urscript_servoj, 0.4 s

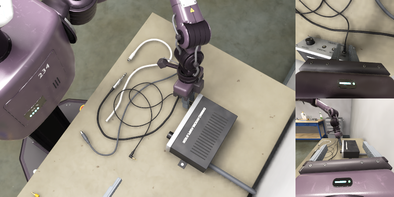R joints 35 60 -49 108 -34 44 -138, 443 -52 1085, -3 100 -7, 100 3 9, 110. L joints 77 86 -103 122 -48 -11 123, 392 296 895, 25 -23 -94, -3 97 -24, 25. Torso joints 782. Camera 522 -111 2069, -19 27 -94, 82 57 0
servoj([0.6146, 1.0442, -0.8579, 1.8783, -0.5847, 0.7628, -2.4097]) # right
rq_move(0) # right
servoj([1.3515, 1.4987, -1.8049, 2.1312, -0.8421, -0.1837, 2.1445]) # left
rq_move(197) # left
set_torso([0.782])

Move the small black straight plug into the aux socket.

servoj([1.3469, 1.4948, -1.8064, 2.1271, -0.8359, -0.1852, 2.1427]) # left
rq_move(255) # left
